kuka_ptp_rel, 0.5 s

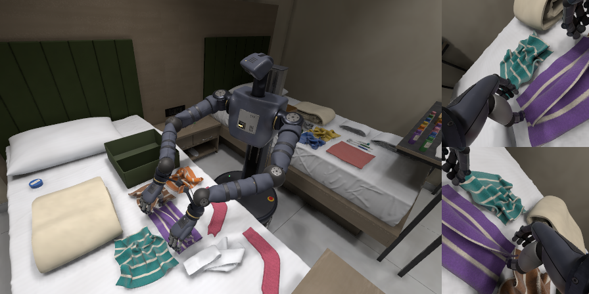R joints 72 21 -83 67 46 -63 53, 693 -116 626, -6 -5 -100, 100 0 -6, 40, tips 15 19 124, 21 75 125, 4 75 125, -12 75 122, -28 77 109. L joints 71 15 -78 53 54 -55 26, 724 96 627, -4 7 -100, -96 27 6, 41, tips 15 -19 125, 21 -75 125, 4 -75 126, -12 -74 121, -28 -76 109. Torso joints 465. Base. Camera 1055 478 1437, -68 -47 -56, -60 79 7

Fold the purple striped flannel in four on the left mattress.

R: PTP_REL {A1 2.43, A2 1.07, A3 -0.81, A4 1.44, A5 0.97, A6 -0.36, A7 -0.31}
R: GRIP(40.2)
L: PTP_REL {A1 1.35, A2 1.19, A3 0.88, A4 1.75, A5 0.04, A6 -0.31, A7 -0.39}
L: GRIP(40.9)
